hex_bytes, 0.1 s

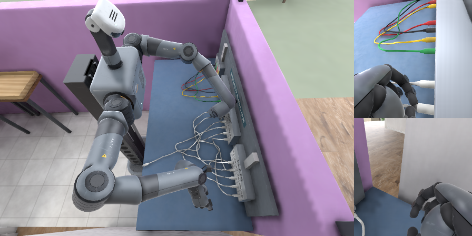R 111 843 87, 40 91 11, 10 8 -99, 6, tips 17 31 108, 25 62 109, 6 44 75, -13 40 66. L 243 917 579, 41 91 -6, 50 -28 -82, 0, tips 14 -38 107, 24 -52 109, 6 -45 64, -14 -43 57. Base. Camera 984, -3 85 53, 100 4 0

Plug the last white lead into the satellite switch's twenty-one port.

7D87DD7FF7D880585BF0780080080080080080080080080080080080080B802805800800800FE88008008008008008008008008007FF7FA7F4800800800
